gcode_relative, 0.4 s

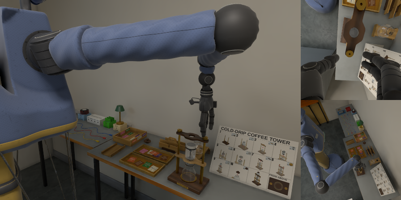R 686 -504 347, 8 -4 -100, 96 29 7, 67, tips 0 -46 177, 15 44 179, -15 44 178. Base. Camera -183 -968 735, 68 69 -25, 71 -70 2

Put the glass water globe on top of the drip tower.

G91 G1 X18.3 Y10.2 Z5.9 A-12.7 B-3.2 C34.3 S108.1
M100 (thumb) 0.0 -9.8 0.1
M100 (index) 0.0 10.6 0.1
M100 (middle) 0.0 10.5 0.1
